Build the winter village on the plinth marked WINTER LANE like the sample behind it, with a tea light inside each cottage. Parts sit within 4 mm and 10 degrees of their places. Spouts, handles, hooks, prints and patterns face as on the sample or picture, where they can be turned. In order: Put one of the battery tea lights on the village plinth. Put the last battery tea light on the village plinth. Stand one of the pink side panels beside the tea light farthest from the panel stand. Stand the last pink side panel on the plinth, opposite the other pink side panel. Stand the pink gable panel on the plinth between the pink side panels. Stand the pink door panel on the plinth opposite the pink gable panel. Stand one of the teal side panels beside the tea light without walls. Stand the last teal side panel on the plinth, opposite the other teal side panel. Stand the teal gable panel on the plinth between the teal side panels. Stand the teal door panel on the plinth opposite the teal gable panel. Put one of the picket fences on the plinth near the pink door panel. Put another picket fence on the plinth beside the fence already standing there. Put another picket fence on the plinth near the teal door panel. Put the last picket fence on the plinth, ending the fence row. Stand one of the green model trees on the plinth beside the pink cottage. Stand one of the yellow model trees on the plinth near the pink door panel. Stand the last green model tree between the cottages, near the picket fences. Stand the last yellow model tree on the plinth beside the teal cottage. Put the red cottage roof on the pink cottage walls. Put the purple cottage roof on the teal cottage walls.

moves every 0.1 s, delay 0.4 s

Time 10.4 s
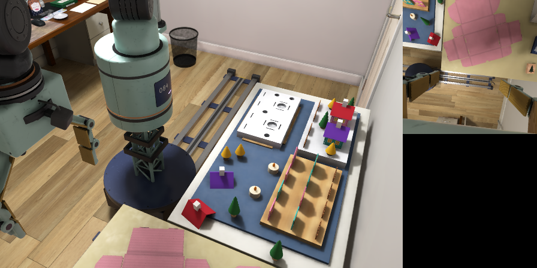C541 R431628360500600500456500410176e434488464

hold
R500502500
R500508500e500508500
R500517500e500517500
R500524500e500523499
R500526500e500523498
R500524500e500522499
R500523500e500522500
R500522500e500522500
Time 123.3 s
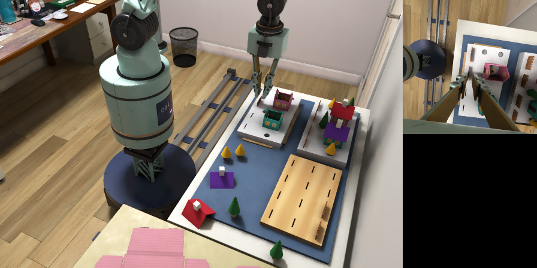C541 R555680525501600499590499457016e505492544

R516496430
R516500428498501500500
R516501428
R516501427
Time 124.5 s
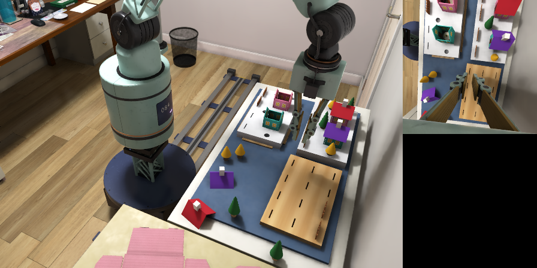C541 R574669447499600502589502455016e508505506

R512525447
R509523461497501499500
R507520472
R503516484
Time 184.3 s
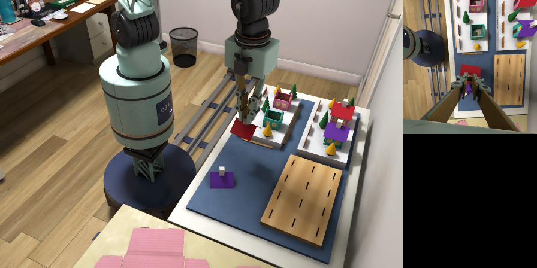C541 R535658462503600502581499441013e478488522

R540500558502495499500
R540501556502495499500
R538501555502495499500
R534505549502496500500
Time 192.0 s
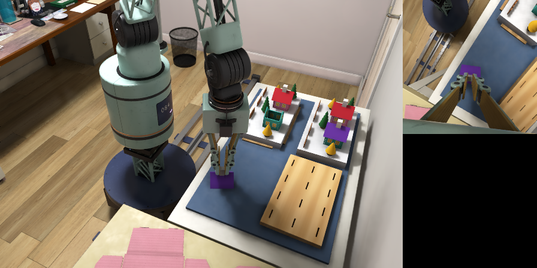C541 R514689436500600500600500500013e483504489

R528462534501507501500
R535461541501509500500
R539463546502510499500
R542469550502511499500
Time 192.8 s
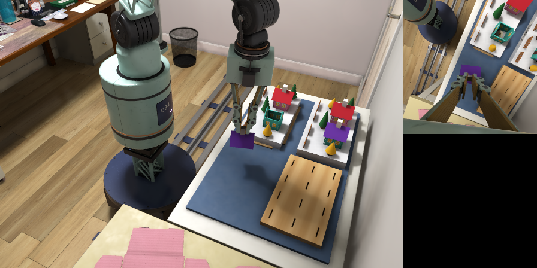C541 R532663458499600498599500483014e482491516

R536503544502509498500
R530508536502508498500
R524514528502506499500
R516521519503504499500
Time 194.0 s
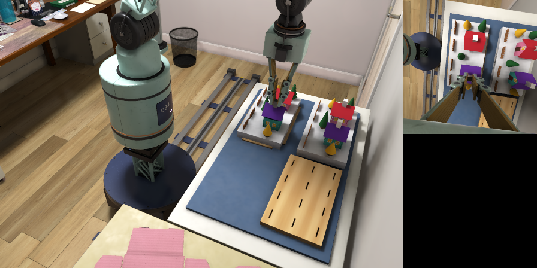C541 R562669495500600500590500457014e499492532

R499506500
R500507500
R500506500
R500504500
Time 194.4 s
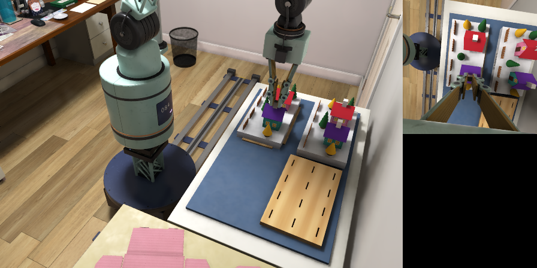C541 R563670495500600500590500457014e500492532

R500503500
hold
hold
hold
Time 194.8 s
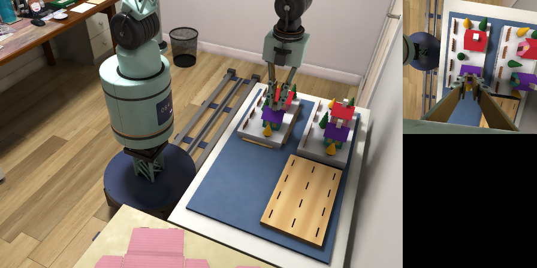C541 R562672495500600500590500457014e501493531

R500501499501500500513
hold
R500500500
hold
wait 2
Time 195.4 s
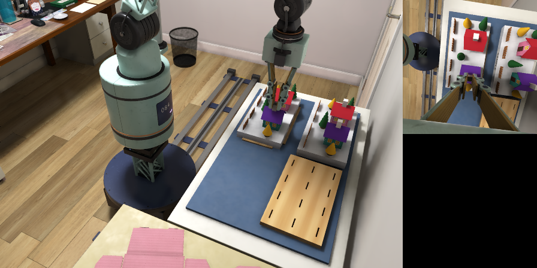C541 R562672495500600501590500457014e501493530

hold
hold
R501494500
R500487500
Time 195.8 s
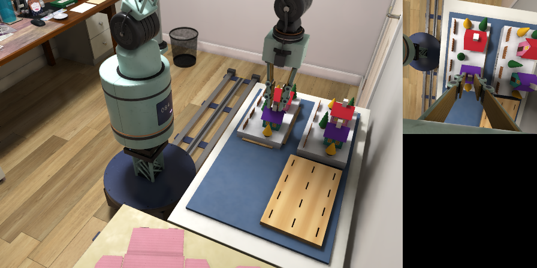C541 R562673495500600501590500457027e501493530

R500476500
R499469500500500500540
R496462502500500500540
R493459503500500500540
R489460505500500500540
R487465507500500501540
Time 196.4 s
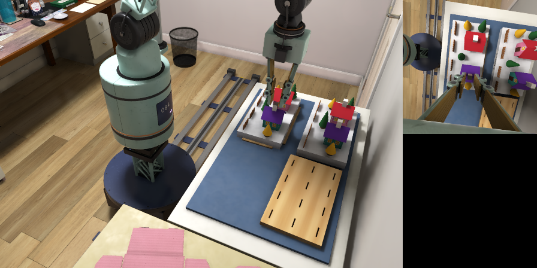C541 R562667495500600501590500457027e498491532

R487473507500500501540
R491482505501500501532
R495492502501500501500
hold
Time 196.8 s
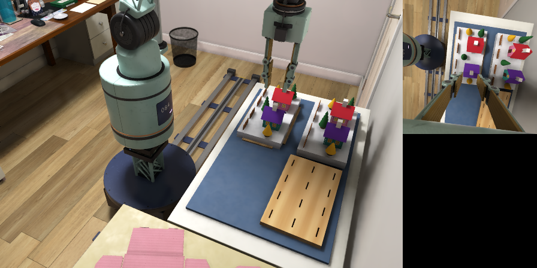C541 R560651497501600501590499457054e485485540

hold
R500500500
hold
hold
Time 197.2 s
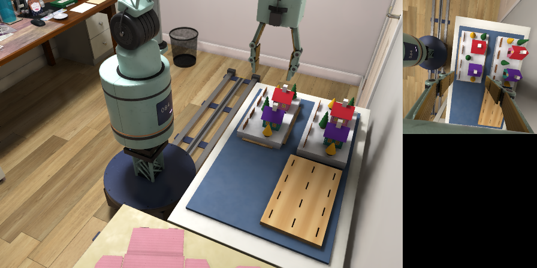C541 R556642499501600501590499457101e477482544

hold
hold
hold
hold
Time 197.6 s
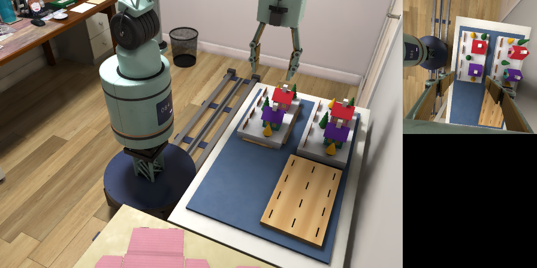C541 R556643499500600501590500457101e478482544

hold
hold
hold
hold
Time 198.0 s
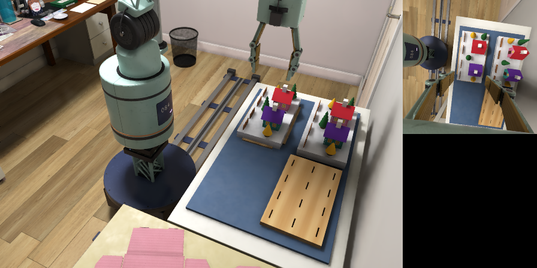C541 R556643499500600501590500457101e478482544

hold
hold
hold
hold
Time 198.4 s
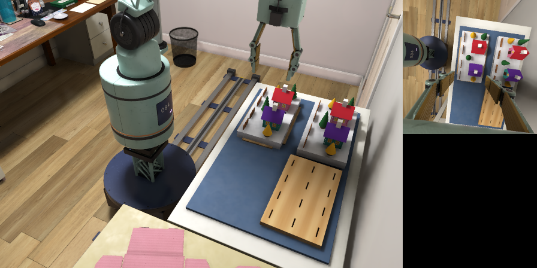C541 R556643499500600501590500457101e478482544

done
